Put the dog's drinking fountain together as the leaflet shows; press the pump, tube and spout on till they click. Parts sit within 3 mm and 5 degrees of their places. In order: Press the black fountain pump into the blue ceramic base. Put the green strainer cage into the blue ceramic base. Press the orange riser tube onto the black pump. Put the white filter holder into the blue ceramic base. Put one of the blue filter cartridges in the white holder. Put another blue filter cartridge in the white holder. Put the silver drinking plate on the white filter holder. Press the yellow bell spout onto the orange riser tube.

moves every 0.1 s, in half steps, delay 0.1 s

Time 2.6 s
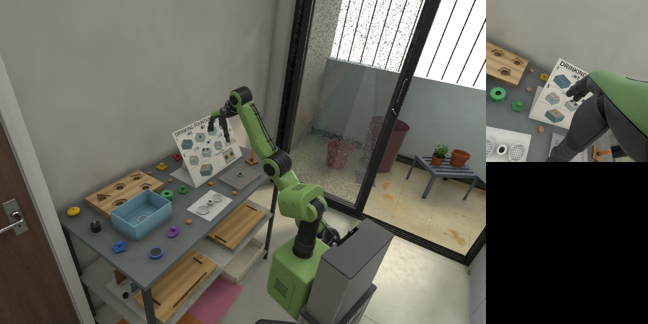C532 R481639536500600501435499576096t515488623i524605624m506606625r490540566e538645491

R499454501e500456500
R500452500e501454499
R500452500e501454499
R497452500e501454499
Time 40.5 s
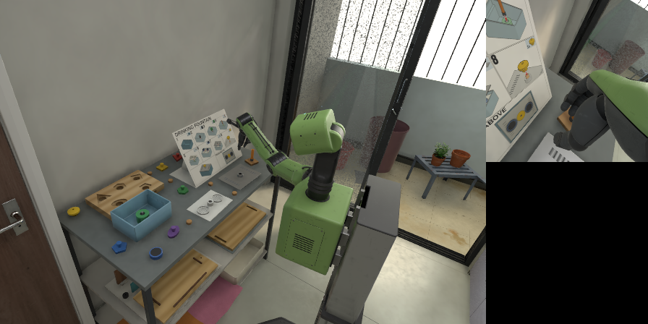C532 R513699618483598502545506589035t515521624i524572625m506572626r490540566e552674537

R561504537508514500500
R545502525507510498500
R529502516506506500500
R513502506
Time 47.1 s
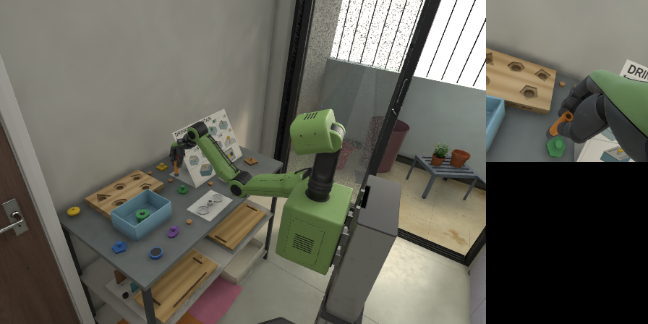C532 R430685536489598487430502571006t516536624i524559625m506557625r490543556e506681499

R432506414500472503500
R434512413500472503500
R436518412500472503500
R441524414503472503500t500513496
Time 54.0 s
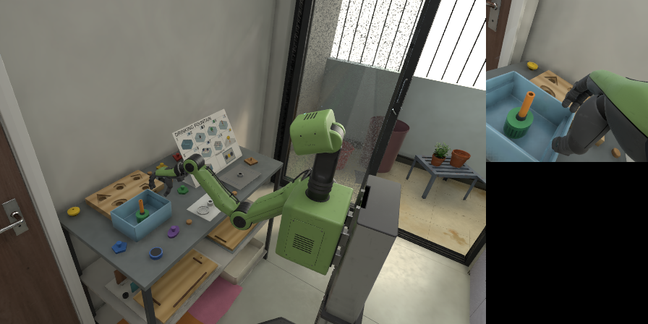C532 R426699510469595500414472542050t515514624i524579625m506579625r490541566e516707477

R595522532507512495500
R592526530507510490500
R589530530506508484500
R588534531506508478500
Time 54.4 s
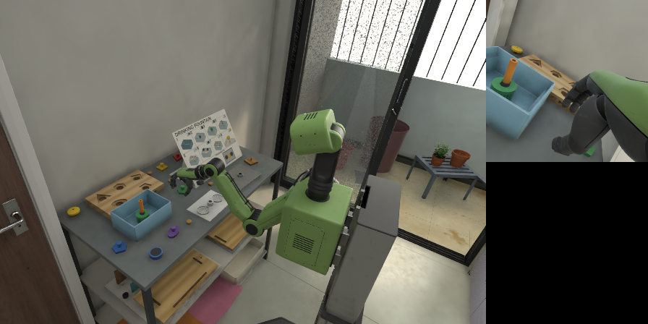C532 R446704517473596507417473548050t515514624i524579625m506579625r490541566e529715481

R588536531502510474500
R584534530499510472500
R572528525499510475500
R559522518498510479500
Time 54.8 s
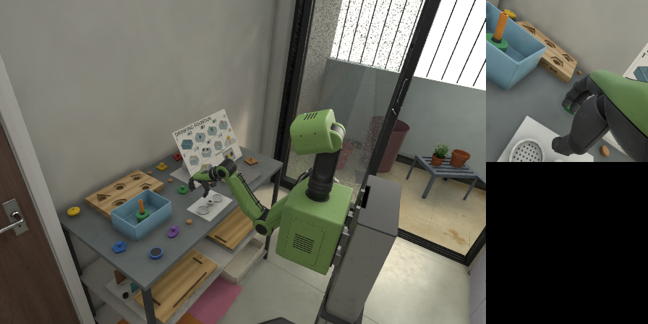C532 R465711524491599511417487554050t515514624i524579625m506579625r490541566e539718488

R543514512498508485500
R527508509500504492500
R514504505501502496500
hold
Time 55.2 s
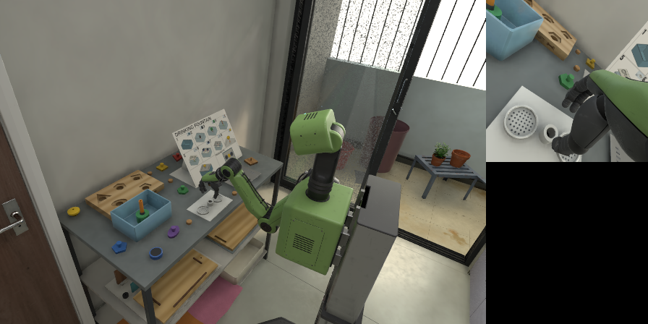C532 R474714526501599510418495558050t515514624i524579625m506579625r490541566e542718491

hold
hold
hold
R497516500499500499500
R497534500
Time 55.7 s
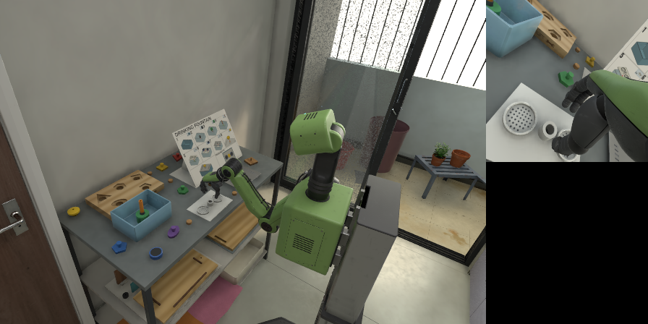C532 R474715526502600510418496558050t515514624i524579625m506579625r490541566e542719491

R499544499
R500544497500498500500t500505500i500496500m500496500
R499538499t500506500i500495500
R500530500i500495500m500495500
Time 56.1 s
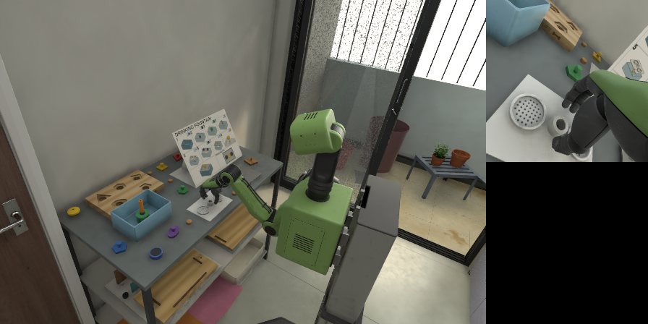C532 R473724526502600509418496557043t515518624i524576625m506576625r490541566e547721488

R500516500t500501500i500499500m500500501
Rt500507499i500497499m500497499r500500499
Rt500502500i500498500m500498500r500500501
Rt500505499i500497500m500496499r500500499
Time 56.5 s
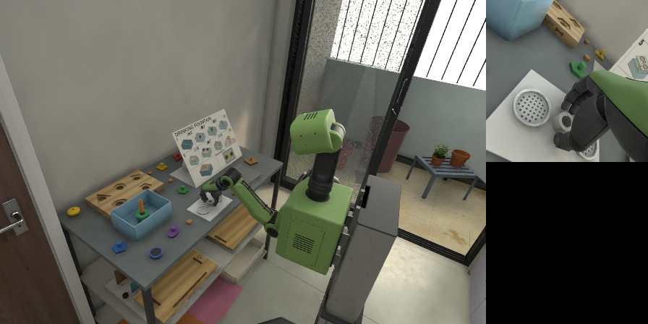C532 R474726526502600509418496557035t515523624i524573625m506573625r490540565e548722487

Rt500501501i500499501m500498501r500500501
Rt500503500i500496500m500496500
Ri500496500m500496500
Rt500504500i500495500m500495500
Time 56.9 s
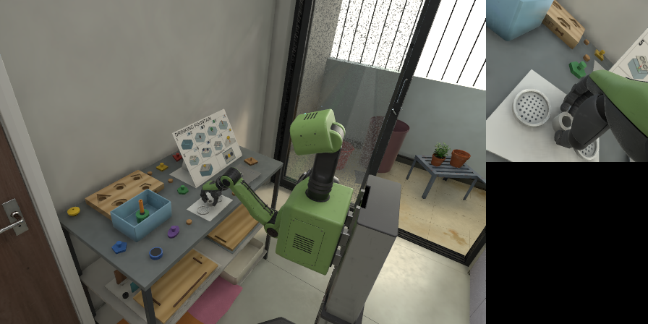C532 R474726526502600509418496557029t515525624i524569625m506569625r490540566e548722487

Ri500496500m500496500
Rt500498500i500495500m500495500
Rt500501500i500499500m500499500
Rt501512497i499496499m500496498r500500498
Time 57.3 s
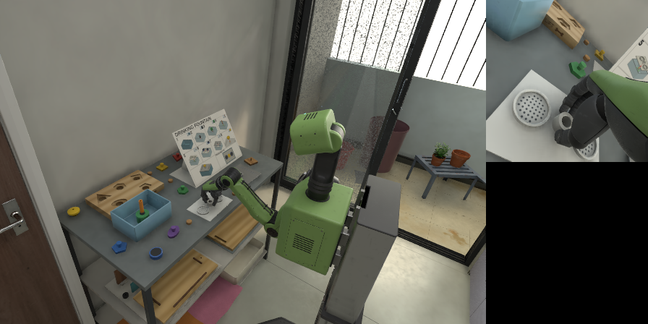C532 R473726526502600509418496557026t515524624i524565626m506565626r490540566e548722487

Rt502523493i499493497m500493496r500500497
Rt502527491i499489496m499489495r500500497
Rt502524492r500500497
Rm499488495r500500497
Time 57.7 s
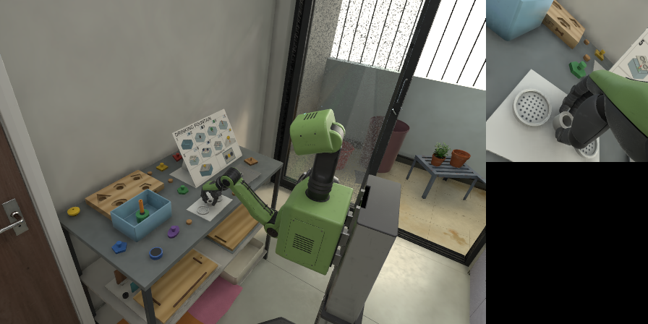C532 R473727526502600509418496557022t515529624i524565625m506566625r490541563e548722487

Rr500500497
Rr500500497
hold
Ri498488497r500501497
hold
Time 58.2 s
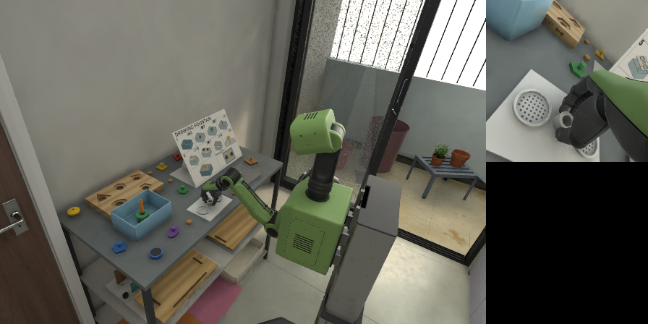C532 R473727526502600509418496557022t515529624i524565625m506566625r490541559e548722487

hold
R500500500r500501499
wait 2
R500484500t502528490i498486495m500486495r500501499
R500468500500502500500t503528489
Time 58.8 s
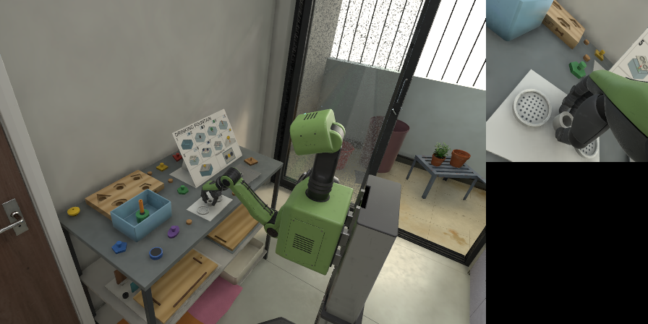C532 R473726526502600509418496557022t515528624i524565625m506566625r490542556e548722487

R500452503t503530489i497485495m500484494
R500442508500504500500
R503430527501510499500
R504424547500518497500
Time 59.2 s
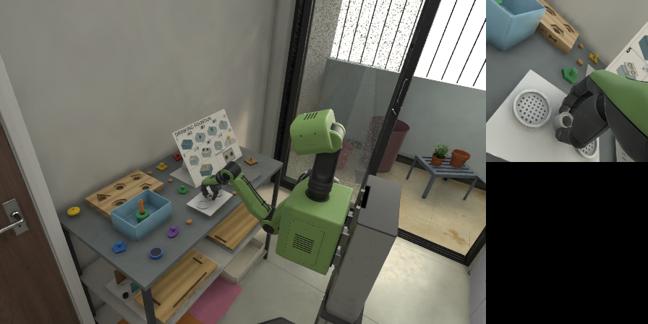C532 R473715528502600509420496559021t515528624i523564625m507565625r490543555e541717493

R506428565500524497500
R509434579500526497500
R511442586501528499500
R512446584501528501500
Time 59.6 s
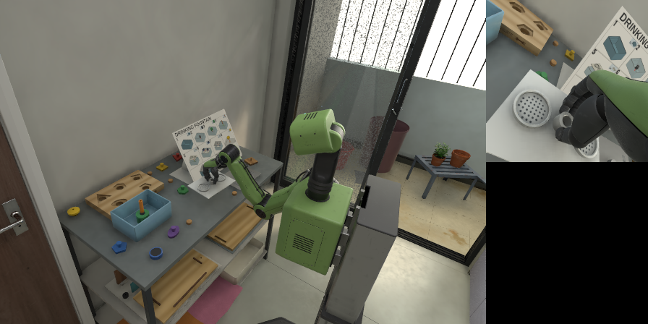C532 R475700543506599509431498573021t515528624i523564625m507565625r490543555e535705507

R513452574503524503500
R513460560503518503500
R510472542503512503500
R507480525503508503500
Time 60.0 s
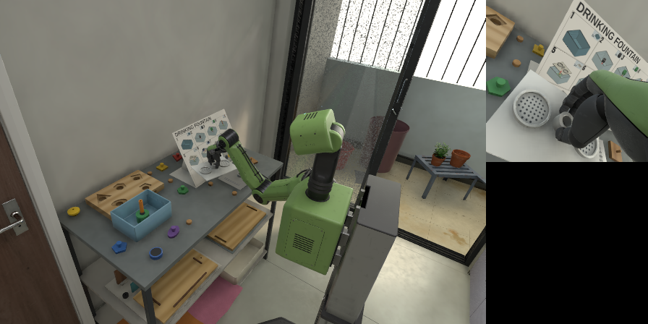C532 R477691558505599509444496583021t515528624i523564625m507565625r490543555e534697516

R505490513501504501500
hold
hold
hold
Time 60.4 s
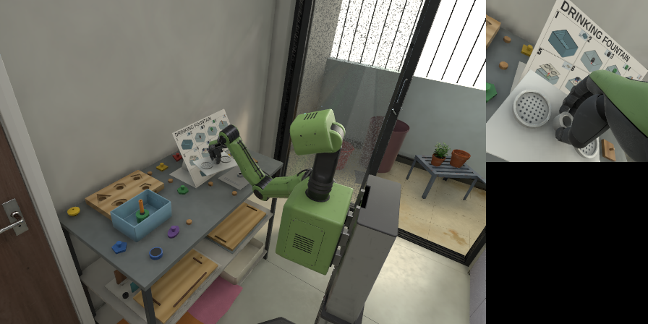C532 R477689560505599509447495584021t515528624i523564625m507565625r490543555e534696517

hold
hold
R501500499
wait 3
B500500503
B499500511
B499500523
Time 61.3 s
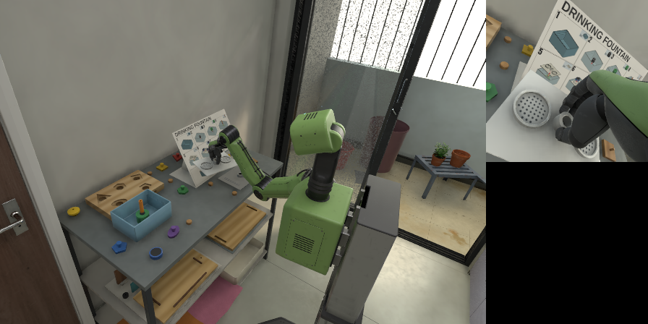C532 R476689559505599509446495584021t515528624i523564625m507565625r490543555e534696516

R498498496 B498500535
B498500546
R497498497 B497500556
B497500564
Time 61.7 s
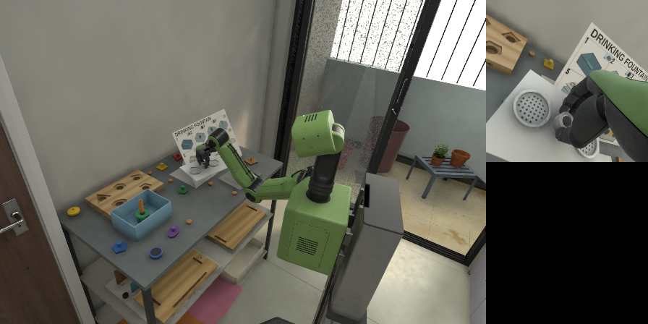C532 R458689544503599510435495576021t515528624i523564625m507565625r490543555e521696510

B496500570
B496500574
B496500576
B496500577
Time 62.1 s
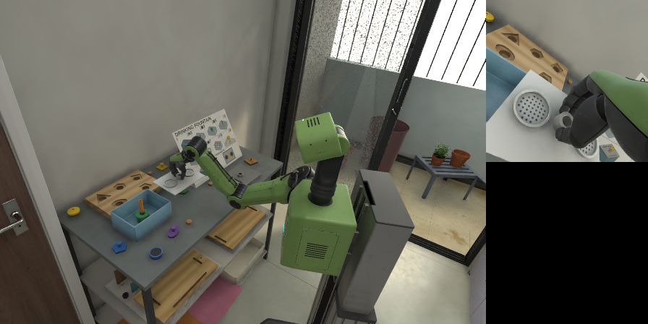C532 R433689516501599510420495559021t515528624i523564625m507565625r490543555e502696496

R500500497500500500500 B496500575
B496500572
R500498500 B496500566
B497500559
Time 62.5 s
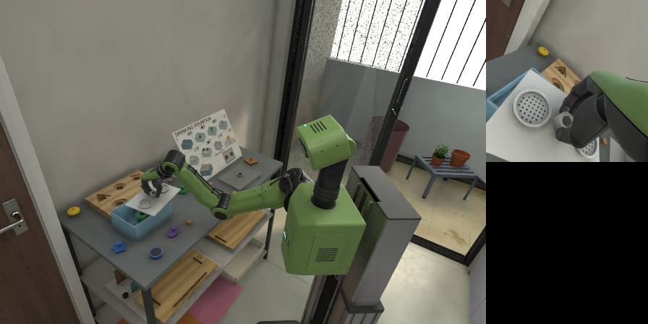C532 R416689483499599510409495540021t515528624i523564625m507565625r490543555e488696479

R501498501 B498500550
B498500539
B498500528
R501498501 B499500516
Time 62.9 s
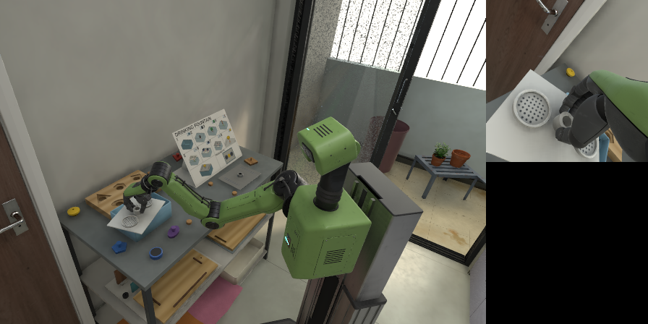C532 R409689463498599510404495529021t515528624i523564625m507565625r490543555e481696468

R503498503
hold
R500500500
hold
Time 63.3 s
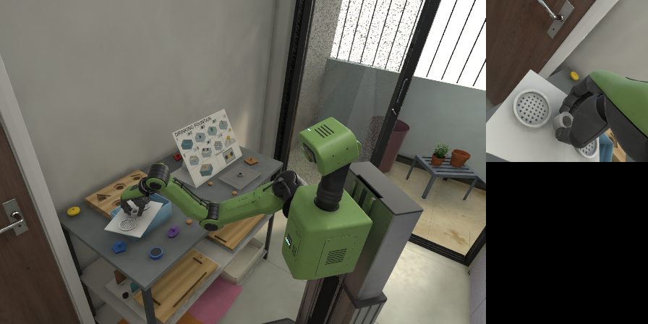C532 R409689462498599510404495528021t515528624i523564625m507565625r490543555e480696468

hold
R499498513500506500500
R497498527500512497500
R495498550500518497500
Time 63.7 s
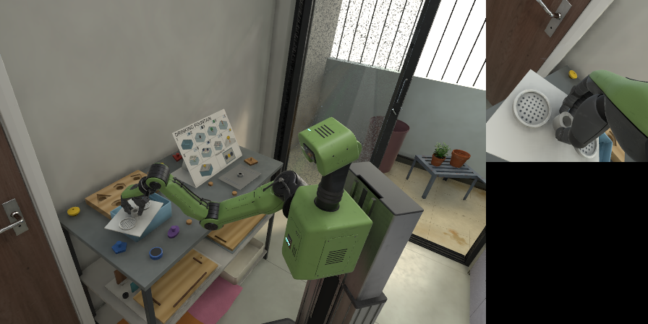C532 R409689465499599510405496532021t515528624i523564625m507565625r490543555e480695469

R493500570500524497500
R490504585501528499500
R489506593501530499500
R487512586500528500500
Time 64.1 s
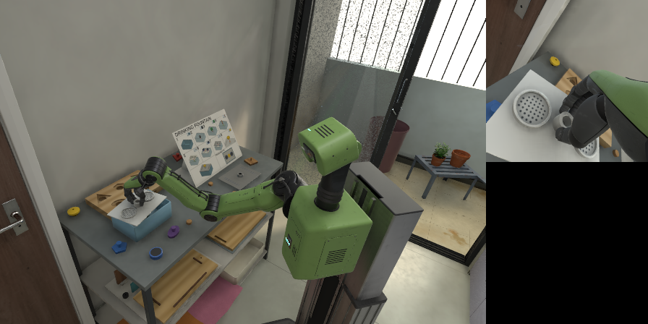C532 R406690482503599510414497550021t515528624i523564625m507565625r490543555e480691478

R486514569500522503500
R489514547500514503500
R493512529500510500500
R496506513
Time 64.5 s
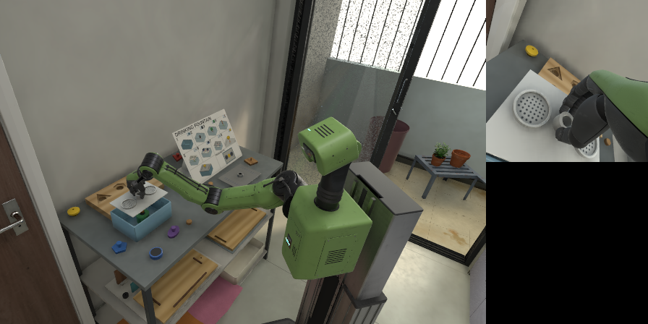C532 R403693493503600509421497561021t515528624i523564625m507565625r490543555e481688483

hold
R501498501501500501500
hold
R501500501
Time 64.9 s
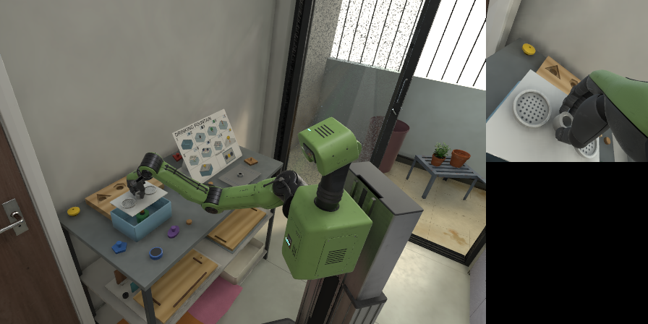C532 R403694494503600509421497561021t515528624i523564625m507565625r490543555e481688483

R504504501
R504508501501502501500
R504508501
R501508501
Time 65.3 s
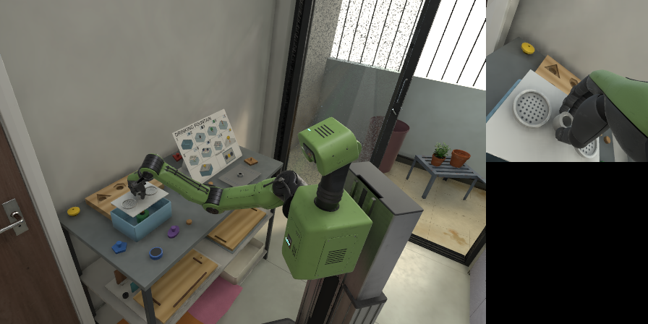C532 R404695495503600510422496562021t515528624i523564625m507565625r490543555e482690484

R500508500
R501510499499500499500
R501510499
R500508500500500497500
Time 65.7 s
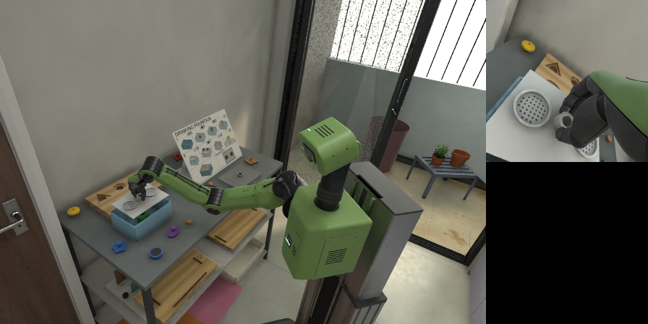C532 R404697495503600509422497562021t515528624i523564625m507565625r490543555e483691484

R500508500500500497500
R499512499500500497500
R499516499498500496500
R499500499500500500500
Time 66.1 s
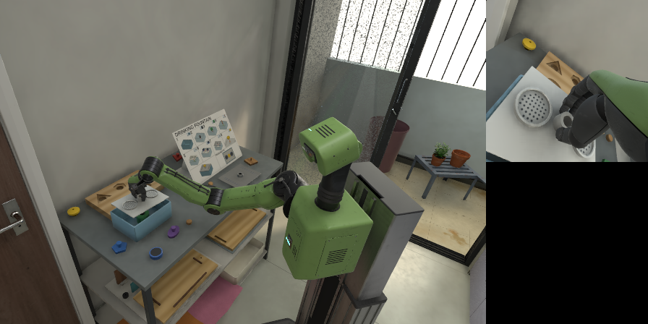C532 R404698495505599509422498562021t514529624i523564625m507566625r490543555e482690484

hold
hold
hold
hold
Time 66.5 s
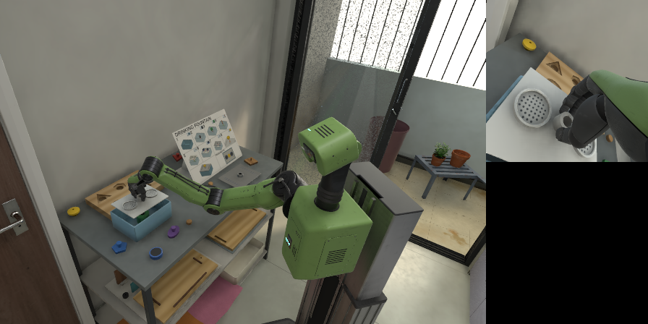C532 R404698495504599509422497562021t515528624i523564625m507566625r490543555e483690484

hold
R497500497506490497500t505530488m499484493
R497498494508482494500
R497498494507486495500
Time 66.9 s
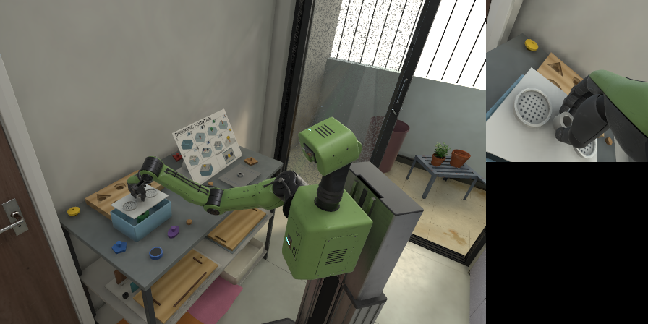C532 R404697494505599513418497557021t516528624i523564625m506565625r490543555e482690483

R497500497
R499500499500500500500
R501502499
R500502497
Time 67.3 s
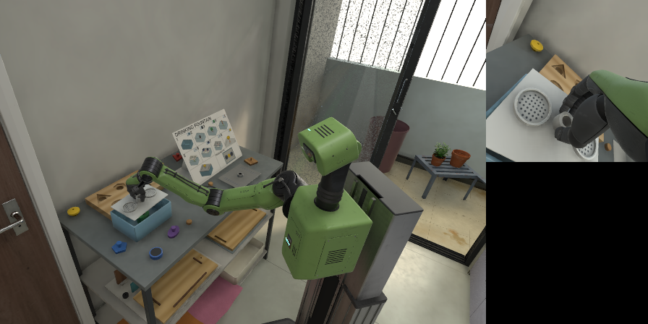C532 R403698494506599514416497555021t516528624i523564625m506565625r490543555e482690483

hold
hold
R503498500t502530488
hold
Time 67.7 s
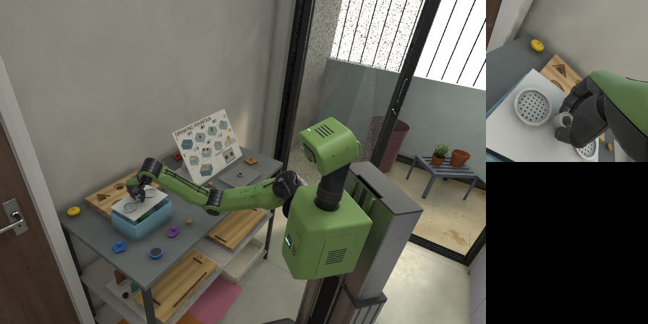C532 R403698494506599514416497555021t516528624i523564625m506565625r490543555e482691483

R500500503
hold
R497500500
R499500499
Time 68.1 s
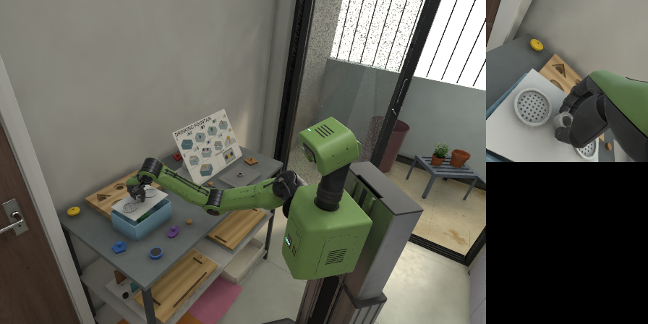C532 R403698494506599514416497555021t516528624i523564625m506565625r490543555e482691483

R501502499
hold
R501502499
hold
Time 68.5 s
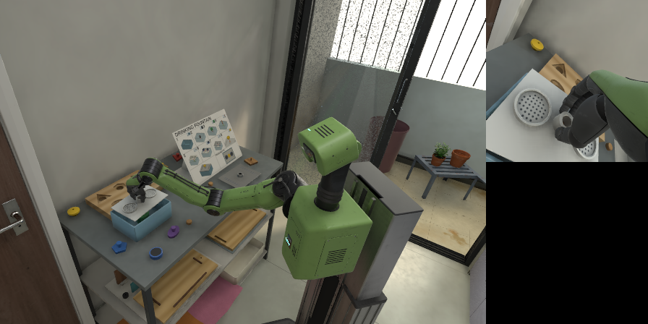C532 R403699494506599514416497555021t516528624i523564625m506565625r490543555e483691483

hold
R500500500500502500500
R501504501496506499500t501530488
R500506503493510499500
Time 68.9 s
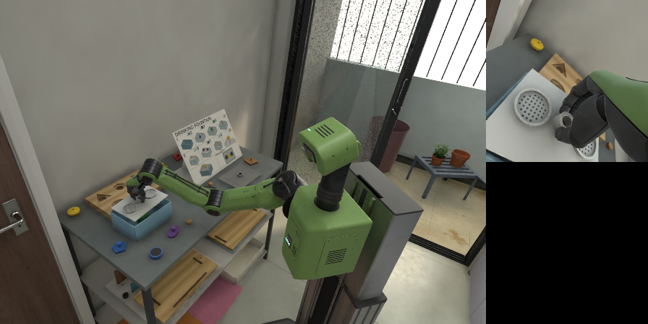C532 R403699494506599513417498556021t516528624i523564625m506565625r490543555e483691483

R500508500494508497500
R500510500
R500510500500500497500
R500510500
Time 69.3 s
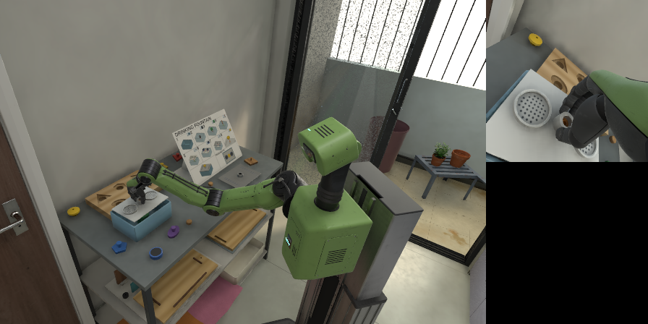C532 R403702494509599510420501560021t515528624i523564625m506565625r490543555e482691482

R500508500
R501510499
R501510499
R500510500
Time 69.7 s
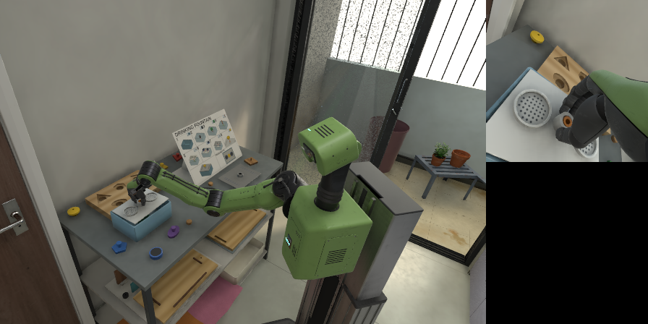C532 R403704494509599510420502559021t515528624i523564625m506565625r490543555e483692482

R500510500
R499510499
R499508499
R500508500
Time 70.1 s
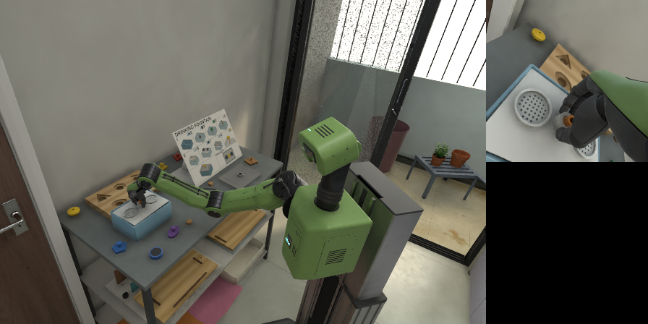C532 R403707494509599510420502559021t515528624i523564625m506565625r490543555e484693482

R500510500501500501500
R500510500
R501510499502500504500
R501510499503500506500
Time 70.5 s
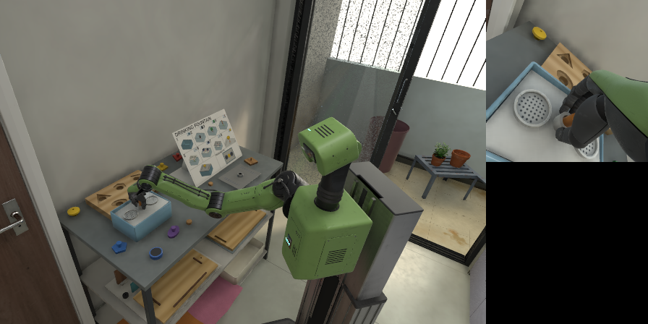C532 R403709494508599510420501560021t515528624i523564625m506565625r490543555e484694483

R503508500502500504500
R501508499502500504500
R501510499500500503500
R500510500
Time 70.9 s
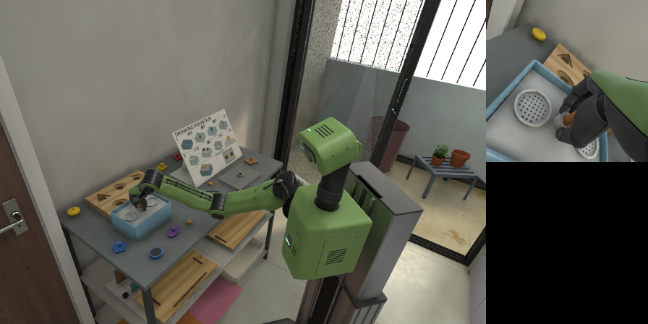C532 R403711494504599511420497559021t515528624i523564625m506565625r490543555e487696484

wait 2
Rt502523492i499489496m499488495
Rt500508498i500496499m500496499
Rt500499500i500501500m500501500
Rt500498500i499502500m501502500
Rt500497500i499503500m500503500
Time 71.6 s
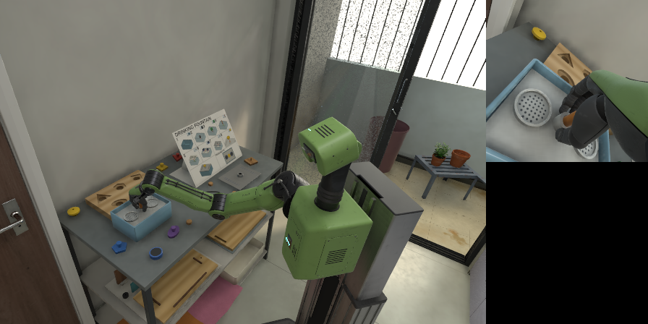C532 R403712494504599511420497560025t515526624i524566625m506567625r490543555e487696484

Rt500497500i500504500m500504500
Rt500494500i500507500m500506500r500498504
R500500500m500504500r500497506
Rt500497500i500503500r500498508
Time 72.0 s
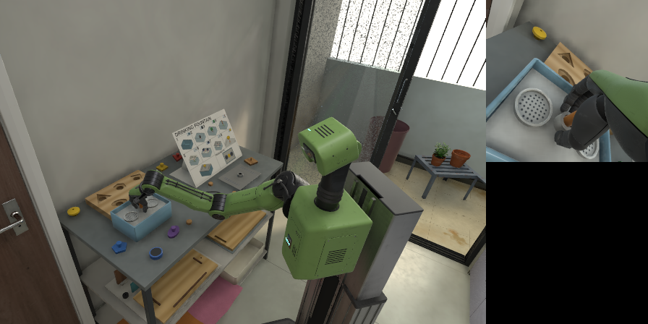C532 R403712494505599511420497560035t515522624i523572625m506572625r490542558e487696484

hold
R501498499r500500504
R501484499
R500470500
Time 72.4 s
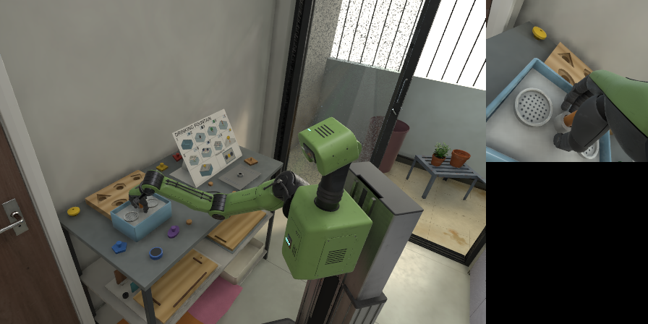C532 R404712494505599511420497560038t515520624i523573625m506573625r490540565e487696484

R500460500r500500501
R500456500t500496500i500504500m500505500
R503454497503496500500t500487500i500513500m500513500
R505456491503492500500t500485500i500515500m500515500
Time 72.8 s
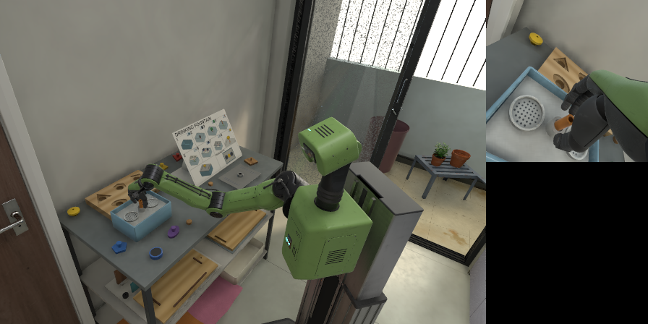C532 R403703494505599511420497559044t515518624i523576625m506577626r490540566e484693484

R510468483508484500500
R516480474511478499500
R520490467514472499500
R522496461517470499500
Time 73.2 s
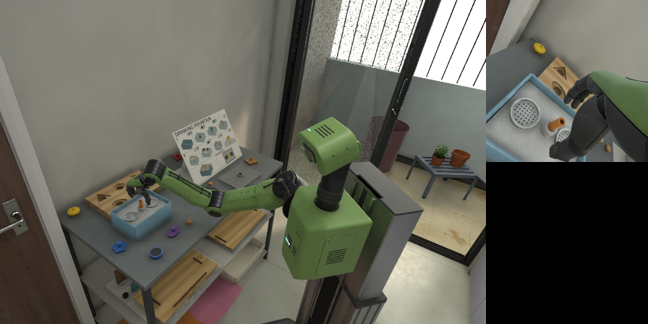C532 R406697491503598517414494550069t515505624i523589625m506589625r490540566e484693483

R526500456516470501500
R532506450514470499500
R535514440513468498500
R538520432510468498500
